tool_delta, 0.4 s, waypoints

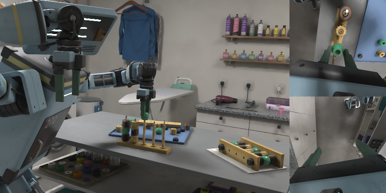R -211 145 911, 0 100 0, 14 0 99, 110. L 16 321 1542, 0 100 0, 43 0 90, 39. Base. Camera 1338, 1 15 99, 100 -4 0

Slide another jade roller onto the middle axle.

R500500500 L500500543500500500486 B500500500
